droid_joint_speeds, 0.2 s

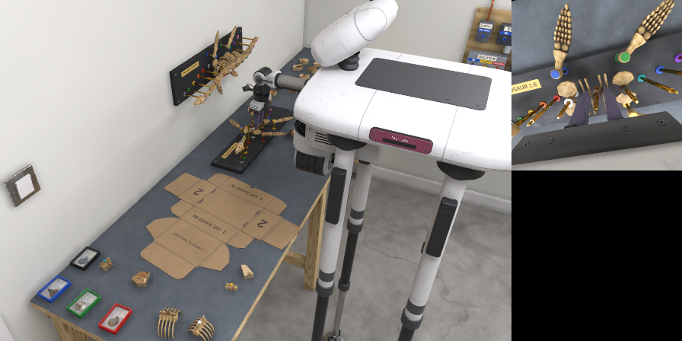R joints 90 93 -93 84 -86 81 -6, 656 -431 67, 12 0 -99, 1 -100 0, 25. Torso joints 667. Base. Camera -120 1069 1062, 37 -71 -60, -89 -46 -1

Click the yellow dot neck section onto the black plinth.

[-0.06, 0.03, 0.02, -0.04, 0.02, 0.03, 0.00, 0.77, 0.000, 0.000, 0.000, 0.00]
